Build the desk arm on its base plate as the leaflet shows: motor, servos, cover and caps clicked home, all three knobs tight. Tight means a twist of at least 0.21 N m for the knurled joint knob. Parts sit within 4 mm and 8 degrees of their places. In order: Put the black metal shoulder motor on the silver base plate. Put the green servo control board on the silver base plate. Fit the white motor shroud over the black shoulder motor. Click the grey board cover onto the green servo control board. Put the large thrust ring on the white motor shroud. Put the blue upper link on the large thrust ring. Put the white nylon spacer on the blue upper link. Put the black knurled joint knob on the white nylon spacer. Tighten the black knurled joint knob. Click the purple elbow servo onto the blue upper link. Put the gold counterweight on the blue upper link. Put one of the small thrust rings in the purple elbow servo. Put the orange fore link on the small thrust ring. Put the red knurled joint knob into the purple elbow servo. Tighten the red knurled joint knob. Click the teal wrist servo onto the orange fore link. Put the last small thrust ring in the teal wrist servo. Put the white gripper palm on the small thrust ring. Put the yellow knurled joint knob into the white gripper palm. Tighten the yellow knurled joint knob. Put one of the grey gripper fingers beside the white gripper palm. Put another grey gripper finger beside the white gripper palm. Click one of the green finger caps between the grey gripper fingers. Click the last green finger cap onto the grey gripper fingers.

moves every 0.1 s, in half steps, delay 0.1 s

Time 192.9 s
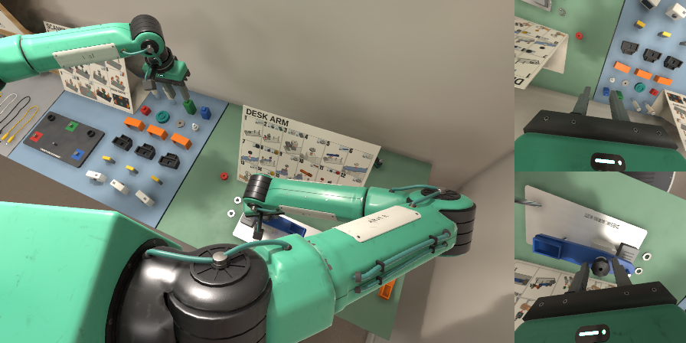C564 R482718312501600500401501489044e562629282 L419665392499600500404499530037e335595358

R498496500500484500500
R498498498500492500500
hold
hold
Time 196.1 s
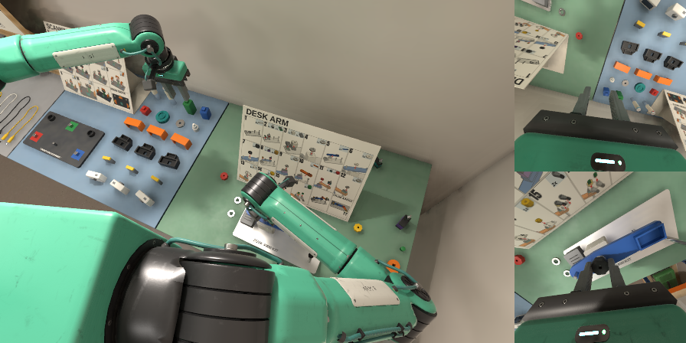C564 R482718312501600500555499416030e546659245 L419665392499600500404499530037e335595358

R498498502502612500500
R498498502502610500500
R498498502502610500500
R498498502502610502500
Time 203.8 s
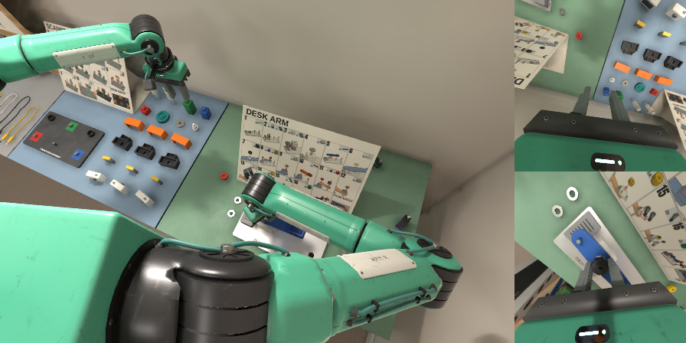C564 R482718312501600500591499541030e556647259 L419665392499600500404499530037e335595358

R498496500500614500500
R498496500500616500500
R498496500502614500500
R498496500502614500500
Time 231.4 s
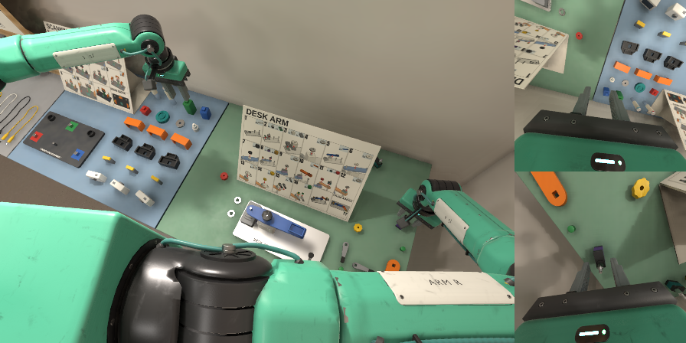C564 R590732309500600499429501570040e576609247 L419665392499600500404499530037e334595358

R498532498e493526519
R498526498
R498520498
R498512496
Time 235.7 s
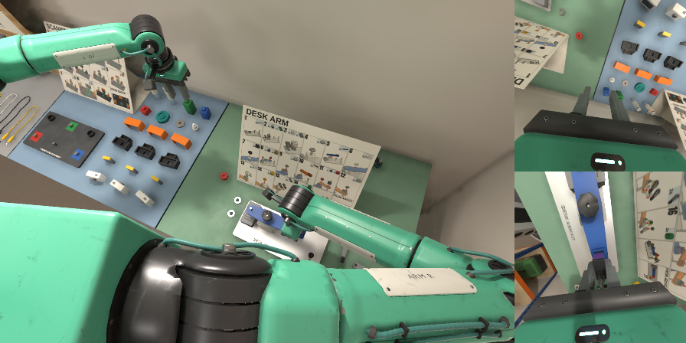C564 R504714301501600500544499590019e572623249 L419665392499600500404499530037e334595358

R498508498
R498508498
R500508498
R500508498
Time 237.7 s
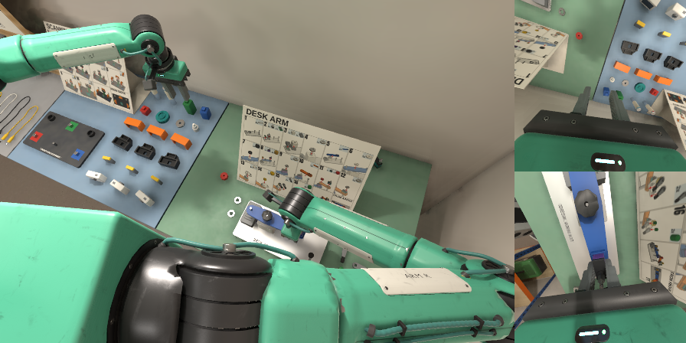C564 R504718301501600500544499590019e571624249 L419665392499600500404499530037e334595358

R498498498
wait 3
R498498498500500500514
R498498498500500500509
hold
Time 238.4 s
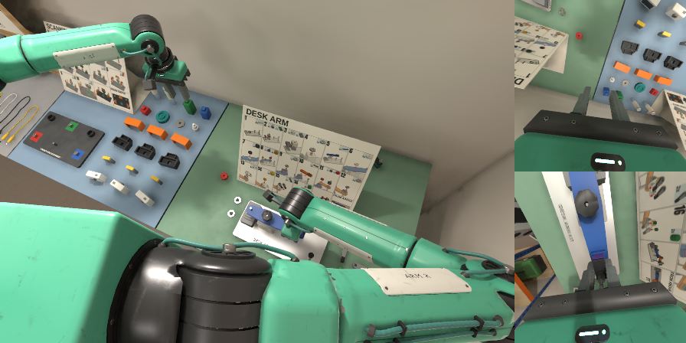C564 R504718301501600500544500590033e571624249 L419665392499600500404499530037e334595358

hold
R498494498
R500486498
R500478498
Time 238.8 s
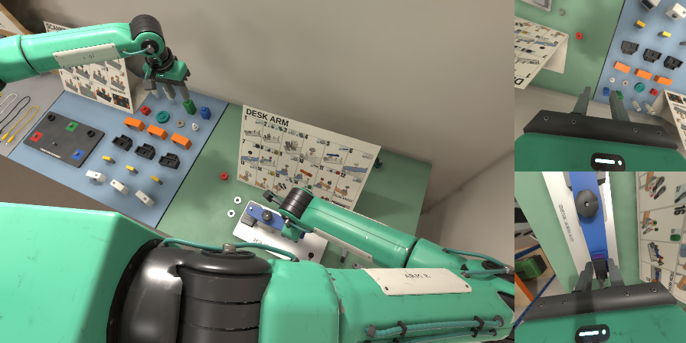C564 R504717301501600500544500590028e571624249 L419665392499600500404499530037e334595358

R502468496
R504460496502500502522
R506456494
R510456493502500504500
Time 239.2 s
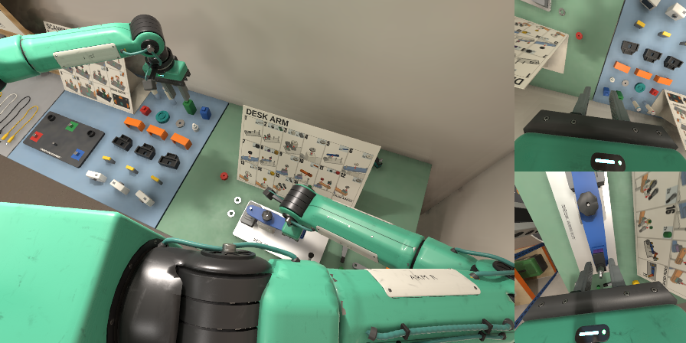C564 R505710301500600501544499590050e574618248 L419665392499600500404499530037e334595358

R516454493502502506500
R530452494505502508500
R546452497505502510500
R562456503505504510500
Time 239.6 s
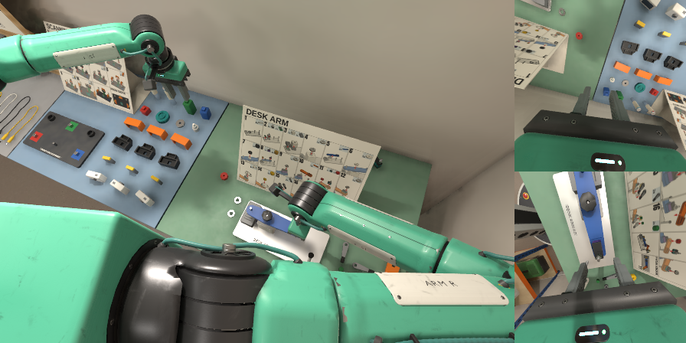C564 R510701300496600503545499589050e578603243 L419665392499600500404499530037e334595358

R579464514505506510500
R590472524505506510500
R597482533505508508500
R599490539504510506500
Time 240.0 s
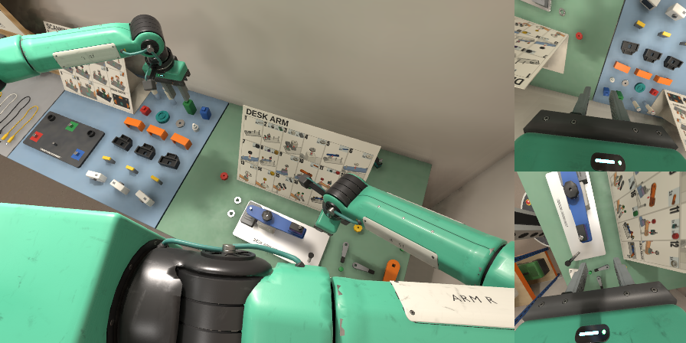C564 R527694303489599507549500587050e579585238 L419665392499600500404499530037e334595358

R597496543504510504500
R596500547504508504500
R594506549504510506500
R590510552505510508500
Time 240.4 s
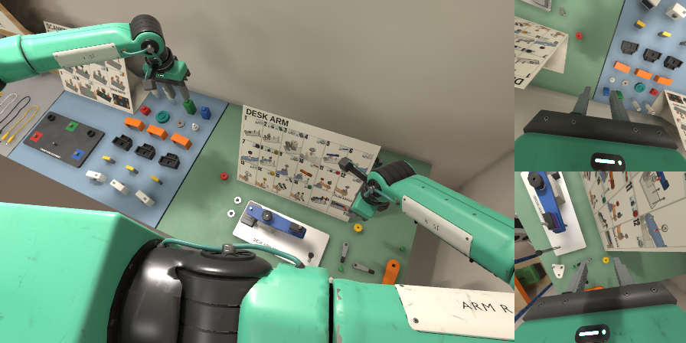C564 R548694313485598510554500584050e579583237 L419665392499600500404499530037e334595358

R584512556509510511500
R577514563511512513500
R569518571513512515500
R560524578515512517500
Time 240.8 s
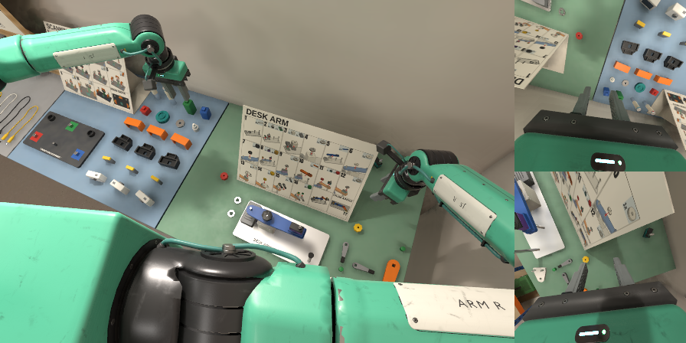C564 R566697326477596517561501579050e579592241 L419665392499600500404499530037e334595358

R550528583517512517500
R536534586515512515500
R522542589513510513500
R506552586513510511500e473594566
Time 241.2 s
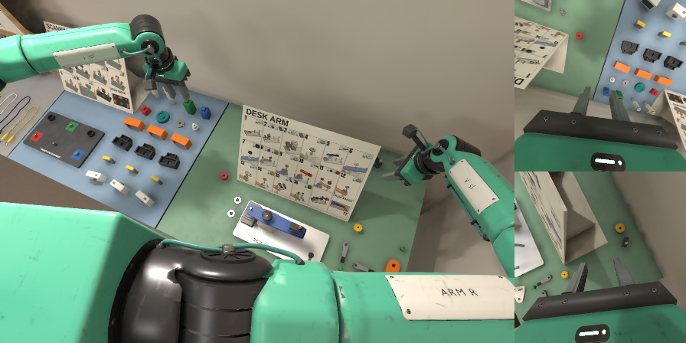C564 R576704344467590529567501574050e576610250 L419665392499600500404499530037e334595358

R492560581511512507500
R481566572508512505500
R471570564506510504500
R466572559504510502500
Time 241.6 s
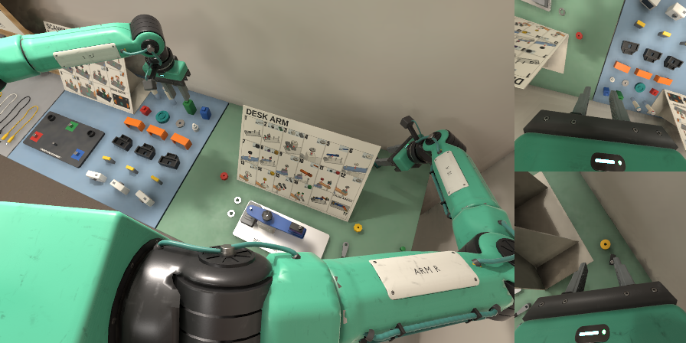C564 R575718360464585538573501569050e569627263 L419665392499600500404499530037e334595358

R466570551502508500500
R469562540500506498500
R476546528500506498500
R483528515
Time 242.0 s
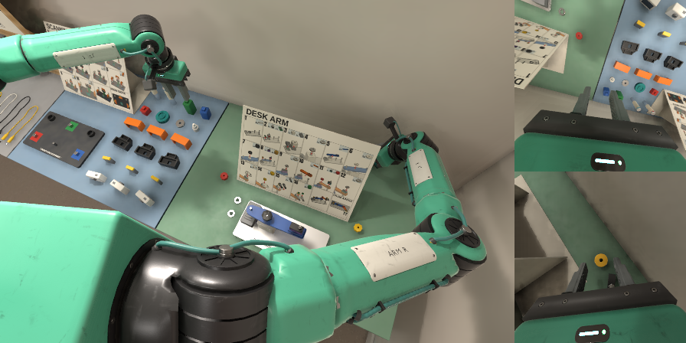C564 R568732371465585540576501565050e560637273 L419665392499600500404499530037e334595358

R490512505
hold
hold
hold
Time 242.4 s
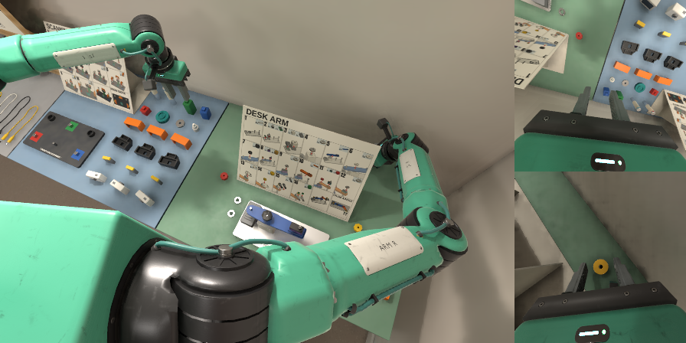C564 R567735372466585541577500564050e559639274 L419665392499600500404499530037e334595358

hold
hold
hold
R498494498
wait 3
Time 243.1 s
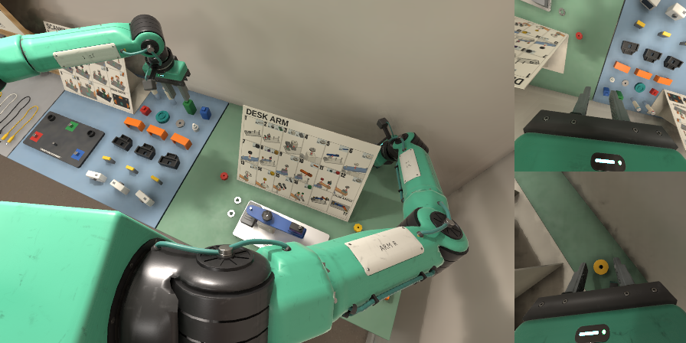C564 R567735372466585541577500564050e559638274 L419665392499600500404499530037e334595358

R496514498
R496528498
R494532498
R498524498
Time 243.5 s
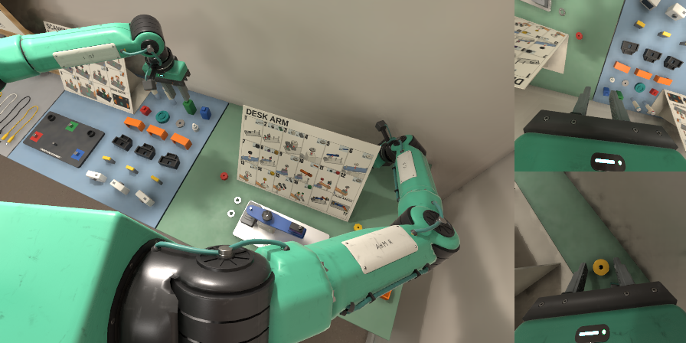C564 R567740372466585541577500564050e556642277 L419665392499600500404499530037e334595358

R498514498
hold
hold
R498496498500500500460
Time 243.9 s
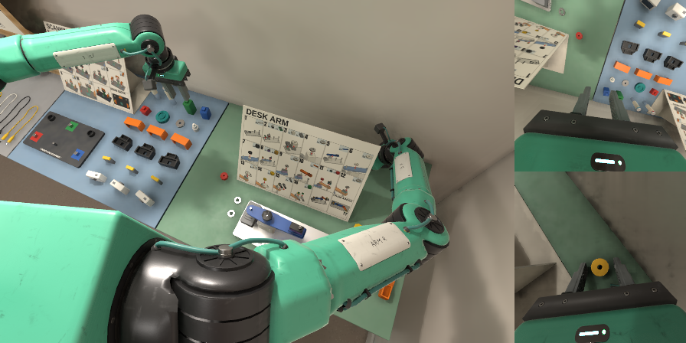C564 R567742372466585541577500564050e555643278 L419665392499600500404499530037e334595358

R498496498500500500460
R496496498500500500463
hold
hold
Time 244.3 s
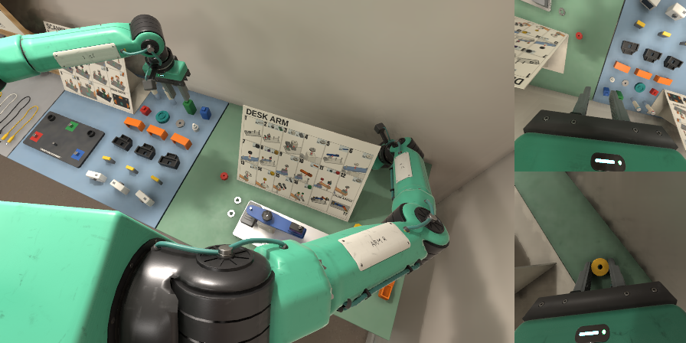C564 R567742372466585541577501564031e555643278 L419665392499600500404499530037e334595358

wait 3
R500486496
R502474494
R509458489
R513448483
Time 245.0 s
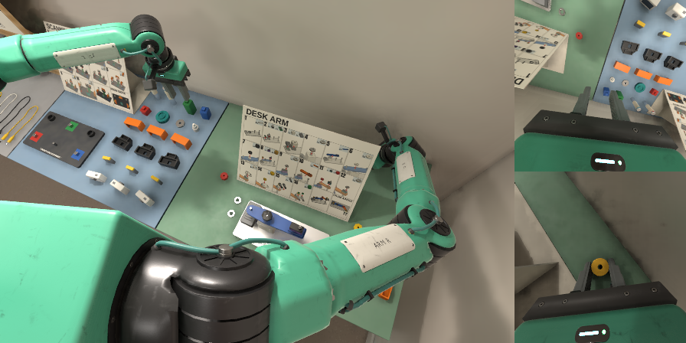C564 R568738371466585541577501564031e558640275 L419665392499600500404499530037e334595358

R518440479
R518438475
R520434470
R521428464
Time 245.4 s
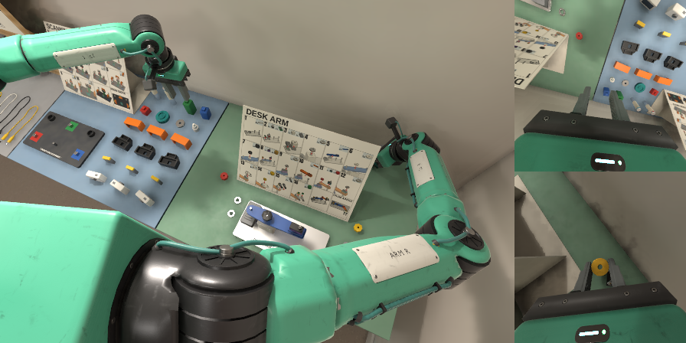C564 R572726367466585541577500564031e565632267 L419665392499600500404499530037e334595358

R525420456
R524416448
R518414441
R509416433
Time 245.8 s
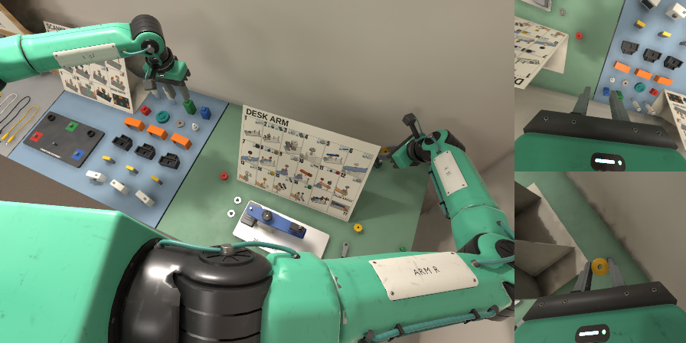C564 R577709356466585541577500564031e574617255 L419665392499600500404499530037e334595358

R499420426
R486424419
R468436416500498500500
R454444415500496500500
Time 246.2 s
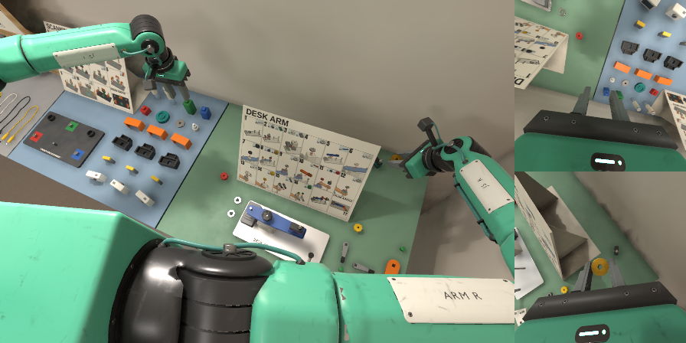C564 R575694341466585541577500564031e579595242 L419665392499600500404499530037e334595358

R436458424500494502500
R421470436500492502500
R406486453500488502500
R400496469500486500500
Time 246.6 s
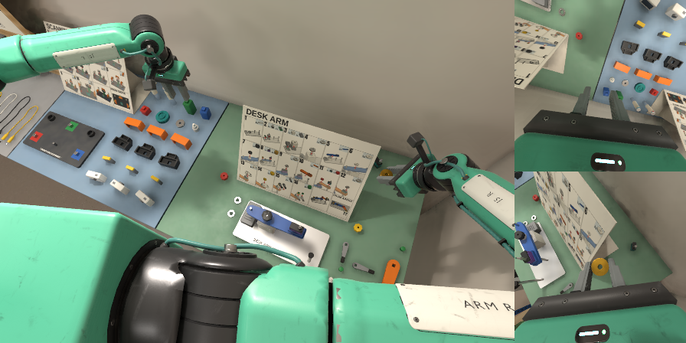C564 R560688327464585539573500568031e578577237 L419665392499600500404499529037e334595358

R393506486500486500500
R388512500500486500500
R388516510500486502500
R391520514500486502500
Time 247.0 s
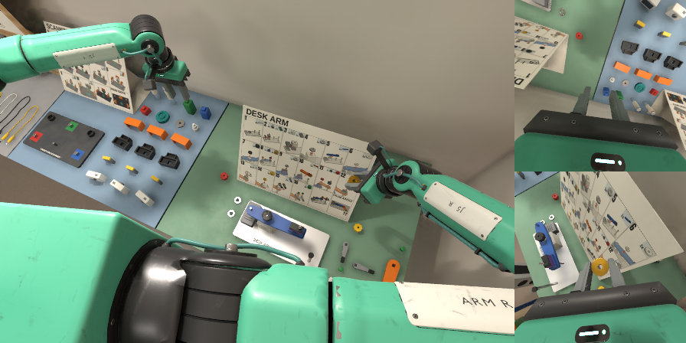C564 R537690327460585535566500575031e579584239 L419665392499600500404499530037e334595358

R391522514500486500500
R390524510502488500500
R394526502
R393530492500496500500
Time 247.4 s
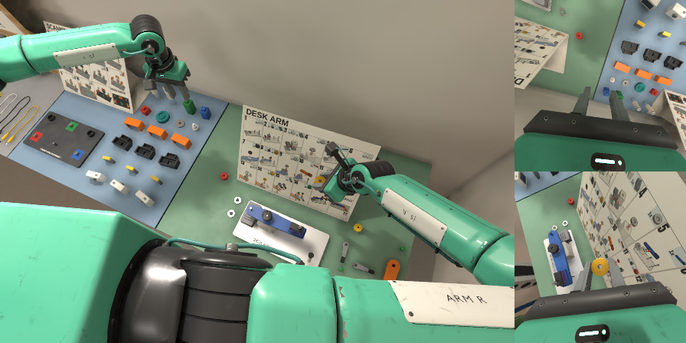C564 R515696329457584532560500580031e578602241 L419665392499600500404499530037e334595358

R395530484e483580519
R394530478
R396528475
R398530471
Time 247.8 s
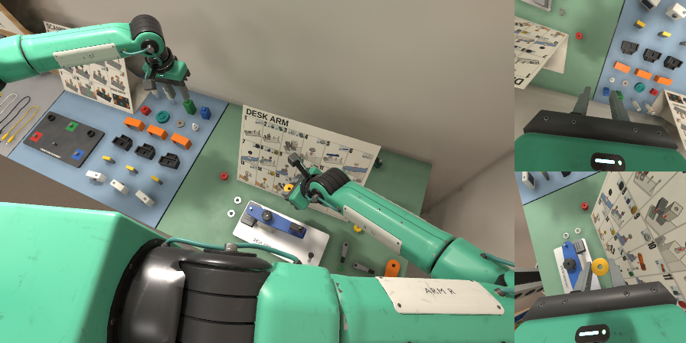C564 R493703326457584532559500581031e573619244 L419665392499600500404499530037e334595358

R404530473
R412530474
R422526478
R434524481
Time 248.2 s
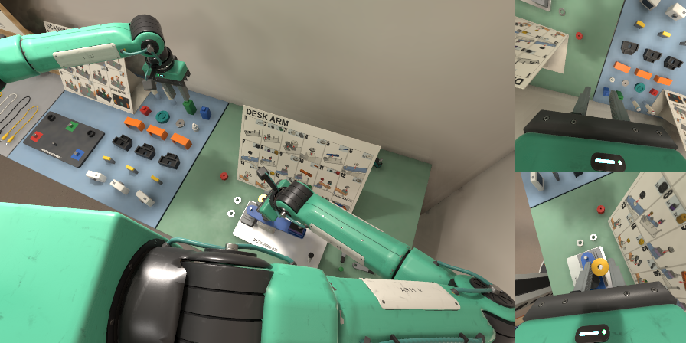C564 R475710321457584532559500580031e565636244 L419665392499600500404499530037e334595358

R451520486
R467516490
hold
R494500496
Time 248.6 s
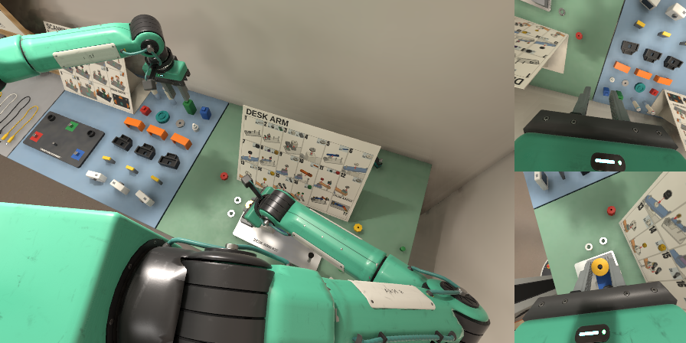C564 R468713319457584532559500580031e560644243 L419665392499600500404499530037e335595358

hold
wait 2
R498498500
R496500500
R496504498
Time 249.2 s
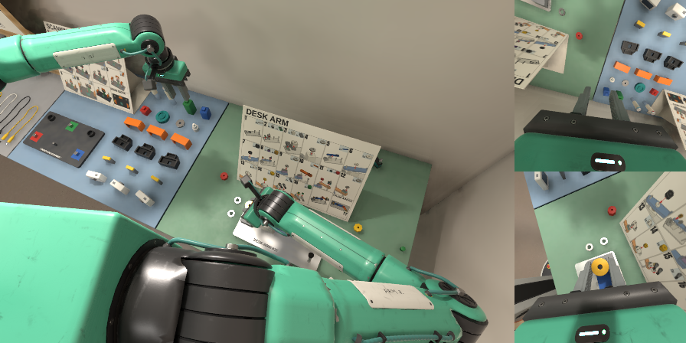C564 R468713319457584532559500580031e560644244 L419665392499600500404499530037e335595358

R498506498
R498506498
R498508498
R498510498
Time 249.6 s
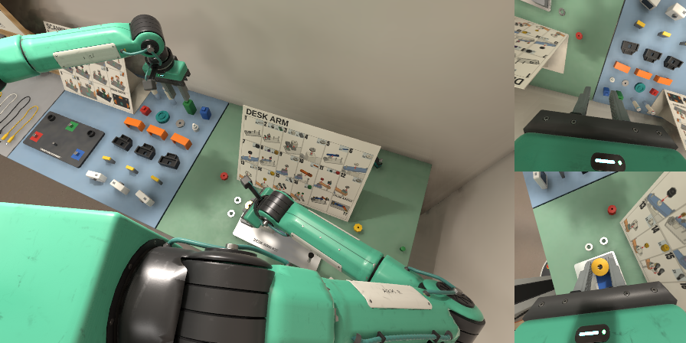C564 R468715319457584532559500580031e560645243 L419665392499600500404499530037e335595358

R498510498
R498508498
R498508498
R498508498
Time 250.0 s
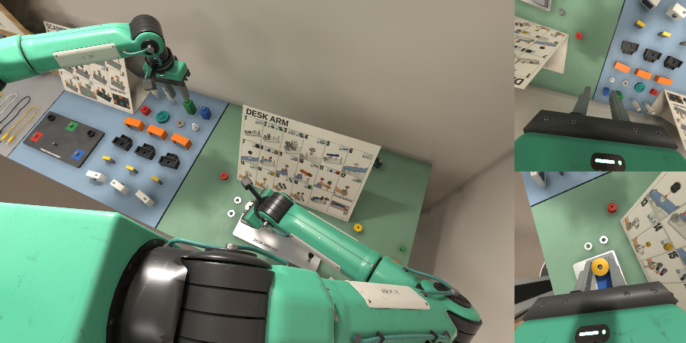C564 R468718319457584532559500580031e559646243 L419665392499600500404499530037e335595358

R498508498
R498508498
R498508498
R500506498
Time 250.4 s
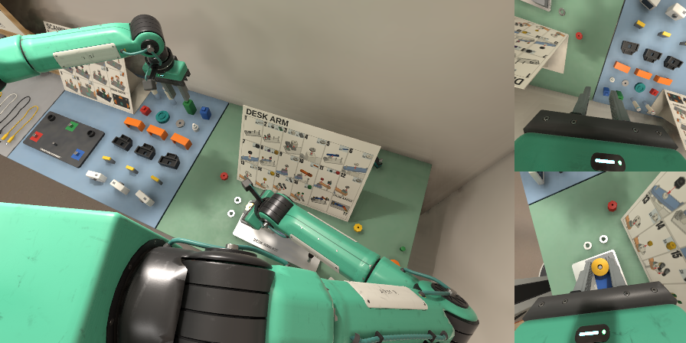C564 R467720319457584532559500580031e558646243 L419665392499600500404499530037e335595358

hold
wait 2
R498498498500500500500
hold
hold
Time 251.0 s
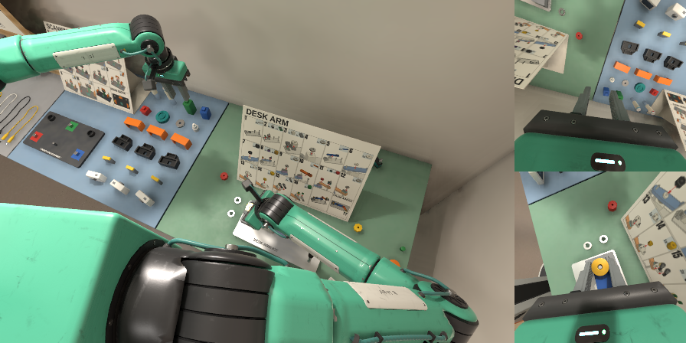C564 R467720319457584532559500581031e558646243 L419665392499600500404499530037e335595358

hold
R498498498500500500514
R498498498500500500509
hold
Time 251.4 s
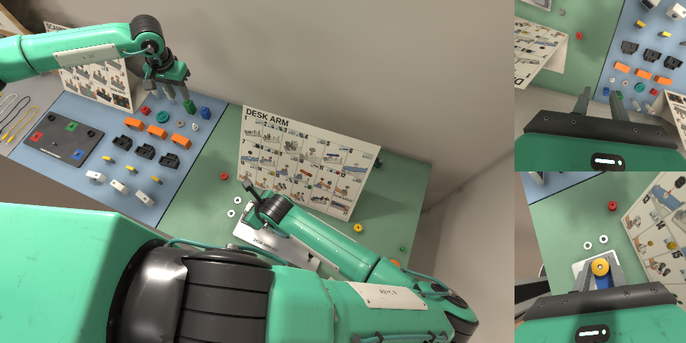C564 R467720319456584532559500581040e558646243 L419665392499600500404499530037e335595358

hold
hold
R500490498
R498476498
R496464500
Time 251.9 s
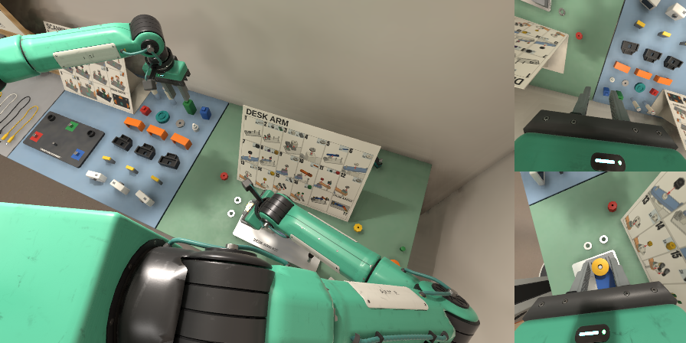C564 R468718319457584532559500580040e559645243 L419665392499600500404499530037e335595358

R492458501502500500504
R486462501500498496500
R478472502495494492500
R470492502487492481500
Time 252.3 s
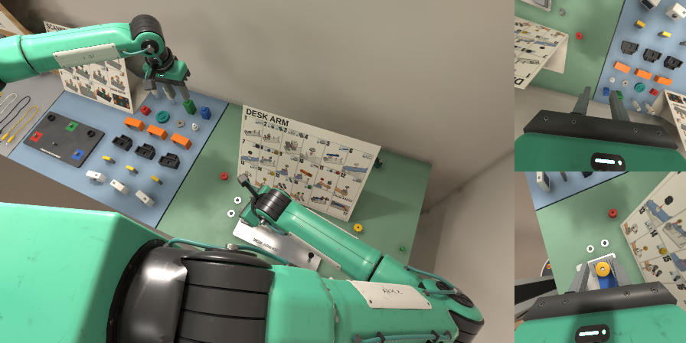C564 R465710320458585531558499581044e559646245 L419665392499600500404499530037e335595358

R464510503478492470500
R462530503473492462500
R462548501473490458500
R464564501475490456500
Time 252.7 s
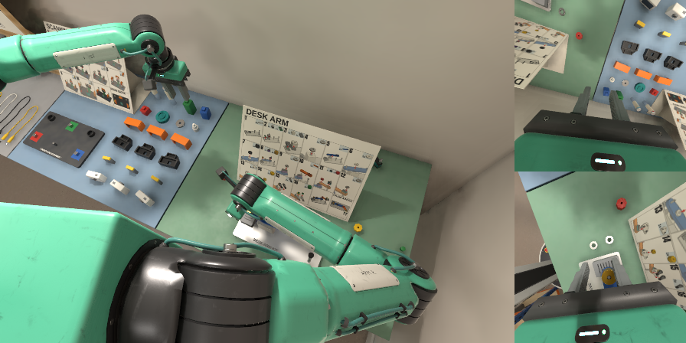C564 R458716320480597513553500585044e545659260 L419665392499600500404499530037e335595358

R464574501475490458500
R464574503484492471500
R462570505493492486500
R470556504498492496500
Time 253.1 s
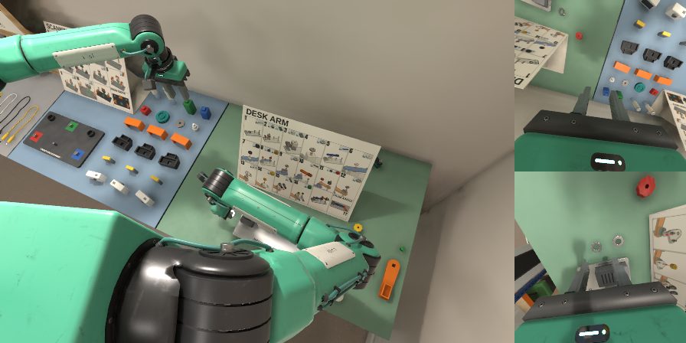C564 R450732321501600500547499588044e528669272 L419665392499600500404499530037e335595358

R478542504500494500500
R488522501
R494508498
hold
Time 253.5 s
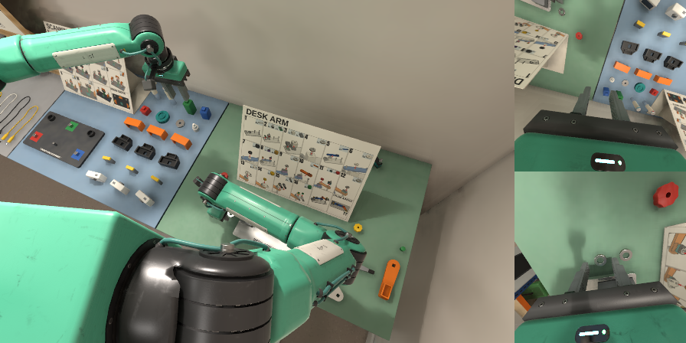C564 R447738322501600500544500590044e525671273 L419665392499600500404499530037e334595358

hold
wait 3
R502500500
hold
hold
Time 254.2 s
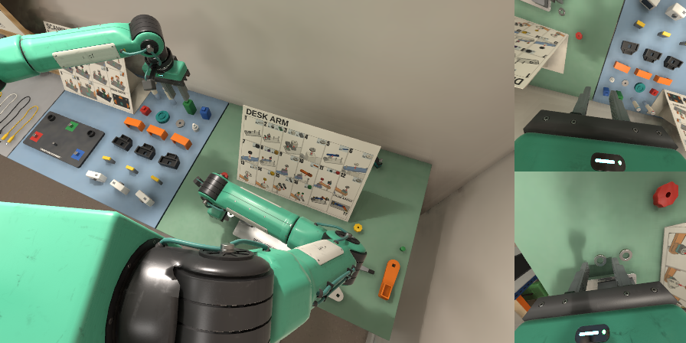C564 R448738322501600500545500590044e525670273 L419665392499600500404499530037e334595358

hold
R502512498
R502524496
R502526496
R500520498
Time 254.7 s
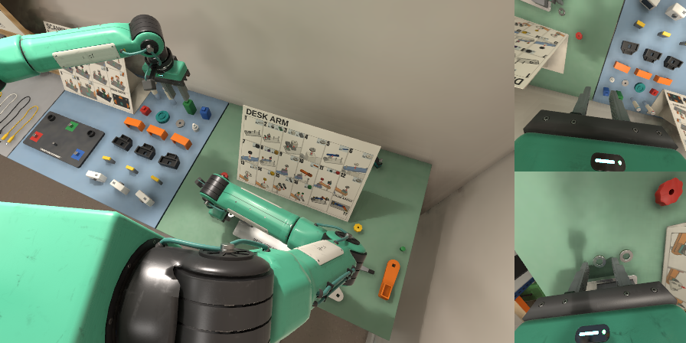C564 R448741322501600500545500590044e525671272 L419665392499600500404499530037e334595358

hold
R498502496
R500500496500500500460
R500500496500500500460
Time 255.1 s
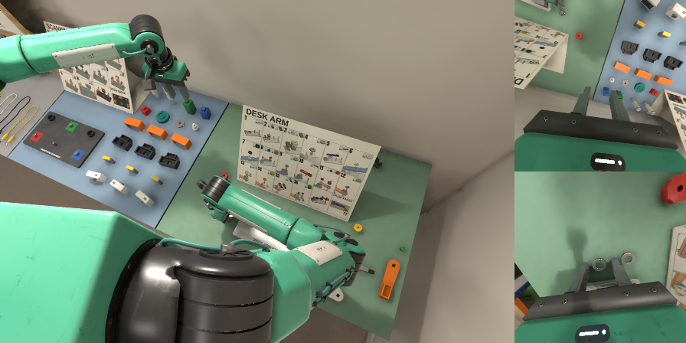C564 R448743322501600500545499590044e524671272 L419665392499600500404499530037e334595358

R500500498500500500460
hold
hold
hold
R500490498
